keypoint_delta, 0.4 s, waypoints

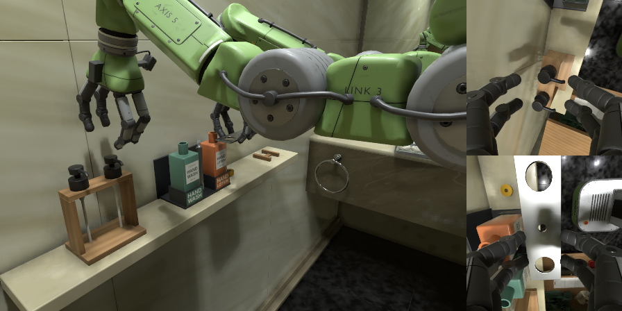R 5 220 749, 1 100 1, 78 0 -63, 41, tips 18 -30 146, 18 27 145, -18 28 145, -18 -29 145. L -227 154 555, -26 95 18, 83 31 -45, 59, tips 18 37 146, 18 -38 147, -18 -37 147, -18 37 146. Base. Camera 386, 0 35 94, 100 1 0

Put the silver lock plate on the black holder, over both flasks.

R400484477509501488487501509t500509498i500489497m500486497r500514496 L499500500496499501504503497t500500500i500500500m500499500r500500500 B500500500
